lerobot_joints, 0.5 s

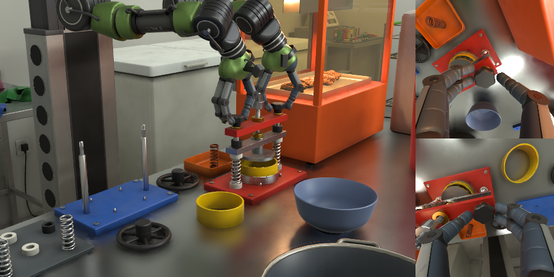R joints -15 17 77 37 -80 109, 568 -28 195, 0 -1 -100, -12 -99 1, 35, tips 0 -28 145, 12 25 146, -12 25 146. L joints -17 13 83 -37 -82 -109, 569 143 192, -1 0 -100, 60 80 -1, 36, tips 0 28 145, 12 -25 147, -12 -25 146. Torso joints 837. Base. Camera 1282 -932 488, -63 72 -29, 75 66 0
{"right_j1.pos": -14.7, "right_j2.pos": 17.5, "right_j3.pos": 76.8, "right_j4.pos": 36.7, "right_j5.pos": -79.7, "right_j6.pos": 109.3, "right_grip.pos": 28, "right_thumb_x.pos": 0.0, "right_thumb_y.pos": -28.0, "right_thumb_z.pos": 144.5, "right_index_x.pos": 11.5, "right_index_y.pos": 24.6, "right_index_z.pos": 145.9, "right_middle_x.pos": -11.5, "right_middle_y.pos": 24.6, "right_middle_z.pos": 146.3, "left_j1.pos": -16.7, "left_j2.pos": 12.9, "left_j3.pos": 82.7, "left_j4.pos": -37.3, "left_j5.pos": -81.6, "left_j6.pos": -109.5, "left_grip.pos": 28, "left_thumb_x.pos": 0.0, "left_thumb_y.pos": 28.1, "left_thumb_z.pos": 144.5, "left_index_x.pos": 11.5, "left_index_y.pos": -24.8, "left_index_z.pos": 146.6, "left_middle_x.pos": -11.5, "left_middle_y.pos": -24.7, "left_middle_z.pos": 146.3, "t1.pos": 836.7, "forward.pos": 0.0, "left.pos": 0.0, "turn_left.pos": 0.0}

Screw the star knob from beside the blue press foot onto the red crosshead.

{"right_j1.pos": -14.6, "right_j2.pos": 26.6, "right_j3.pos": 63.3, "right_j4.pos": 37.6, "right_j5.pos": -103.7, "right_j6.pos": 72.3, "right_grip.pos": 19, "right_thumb_x.pos": 0.0, "right_thumb_y.pos": -20.2, "right_thumb_z.pos": 143.1, "right_index_x.pos": 11.5, "right_index_y.pos": 17.8, "right_index_z.pos": 144.9, "right_middle_x.pos": -11.5, "right_middle_y.pos": 17.8, "right_middle_z.pos": 144.8, "left_j1.pos": -16.7, "left_j2.pos": 21.3, "left_j3.pos": 70.9, "left_j4.pos": -38.0, "left_j5.pos": -106.4, "left_j6.pos": -73.0, "left_grip.pos": 12, "left_thumb_x.pos": 0.0, "left_thumb_y.pos": 21.9, "left_thumb_z.pos": 144.5, "left_index_x.pos": 11.5, "left_index_y.pos": -18.4, "left_index_z.pos": 145.7, "left_middle_x.pos": -11.5, "left_middle_y.pos": -19.5, "left_middle_z.pos": 145.5, "t1.pos": 836.6, "forward.pos": 0.2, "left.pos": 0.0, "turn_left.pos": 0.0}
